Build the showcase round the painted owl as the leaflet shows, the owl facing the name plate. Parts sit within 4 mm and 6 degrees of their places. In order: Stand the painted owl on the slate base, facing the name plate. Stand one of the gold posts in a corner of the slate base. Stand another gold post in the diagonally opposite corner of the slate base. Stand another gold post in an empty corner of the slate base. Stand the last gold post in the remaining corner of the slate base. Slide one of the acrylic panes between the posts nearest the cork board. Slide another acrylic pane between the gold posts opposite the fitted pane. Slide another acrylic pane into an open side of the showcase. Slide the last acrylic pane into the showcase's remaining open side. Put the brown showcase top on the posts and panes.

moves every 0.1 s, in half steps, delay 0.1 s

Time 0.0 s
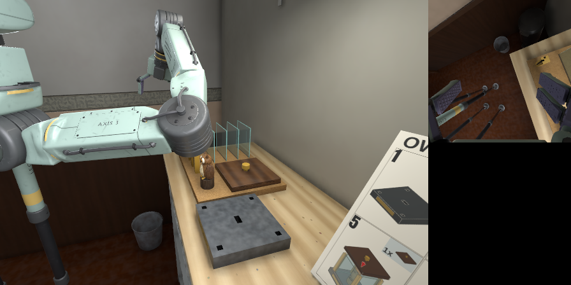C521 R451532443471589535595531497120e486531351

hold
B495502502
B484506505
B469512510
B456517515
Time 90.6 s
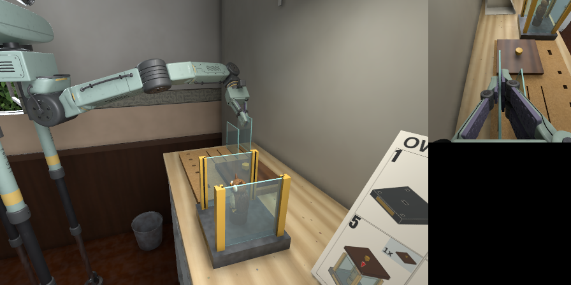C521 R530554453522568430405500470002e451511434

R513440403
R512446401498502501500
R514448399
R513452397
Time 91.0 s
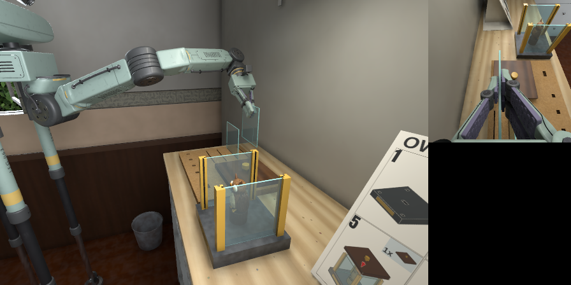C521 R532541434521568430404500471002e447504422

R512454393
R508458393499502498500
R506462393
R503466392
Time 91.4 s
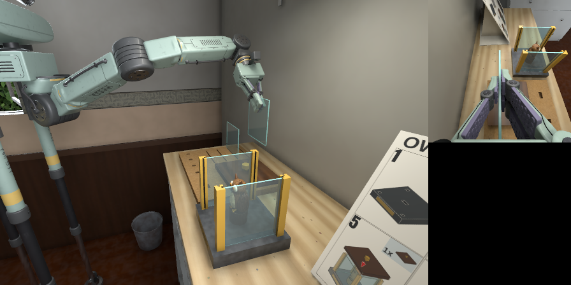C521 R534530409521568430404500472002e442498409

R498468389
R494470389
R492474389500502500500
R489478388
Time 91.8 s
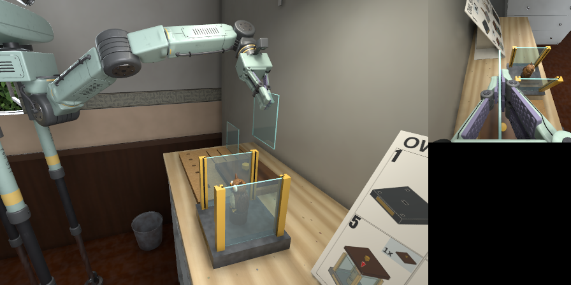C521 R534524389521568430404500472002e437496401

R487484389
R485492394e475508447
R485500408e482518449
R489506434e486516463
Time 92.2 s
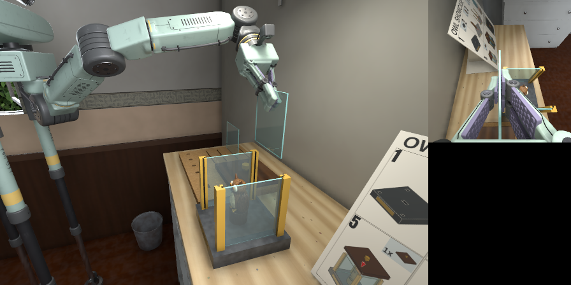C521 R530521364520569430404500473002e431497388

R492504456
R496502482
hold
hold
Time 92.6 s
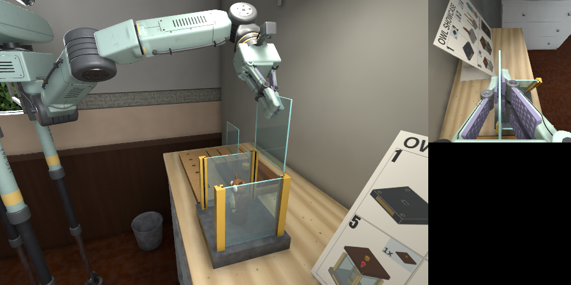C521 R529522356520568430404500473002e429498385

R500500500
R500504500
R502510499
R502512499
R500512500
